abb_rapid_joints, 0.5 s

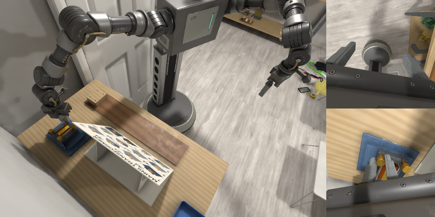R joints 155 64 108 77 10 37 141, 149 -826 99, 0 0 -100, 60 80 0, 21. L joints 118 -2 -120 63 -75 39 152, 611 70 279, 0 0 -100, 0 -100 0, 110. Torso joints 744. Base. Camera 785 -710 901, -45 36 -82, 54 84 7
T_ROB_R: MoveAbsJ [155.3,63.7,108.1,76.6,10.3,36.9,141.4], vmax, fine, tool0;
T_ROB_R: g_MoveTo 20.5;
T_ROB_L: MoveAbsJ [118.2,-2.2,-120.4,62.8,-75.5,39.1,152.3], vmax, fine, tool0;
T_ROB_L: g_MoveTo 110.0;
Set_torso [743.6];
Set_base [0.0,0.0,0.0];

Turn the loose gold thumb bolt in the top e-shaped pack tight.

T_ROB_R: MoveAbsJ [147.7,62.9,107.4,75.7,20.5,36.2,116.4], vmax, fine, tool0;
T_ROB_R: g_MoveTo 25.6;
T_ROB_L: MoveAbsJ [118.2,-2.2,-120.4,62.7,-75.5,39.2,152.3], vmax, fine, tool0;
Set_base [-0.1,0.0,0.0];
